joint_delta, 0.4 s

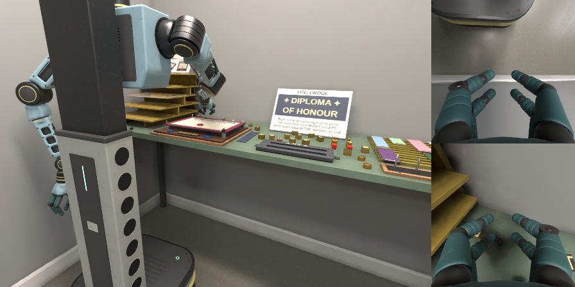R joints 58 1 -67 42 -164 29 -45, 734 6 861, 80 25 -54, 30 -95 -1, 29, tips 18 -23 131, 19 22 131, -19 22 131, -19 -22 131. L joints -33 44 -47 69 24 -24 38, -39 359 483, -19 0 -98, -98 0 19, 25, tips 18 21 131, 19 -21 131, -19 -21 131, -19 21 131. Torso joints 699. Base. Camera -582 -608 1074, 88 37 -29, 39 -92 2

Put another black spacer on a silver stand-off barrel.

R491481496444489456505499t500501499i500500500m500500500r500500500 L500500500500499500500501t500500500i500499500m500500499r500500500
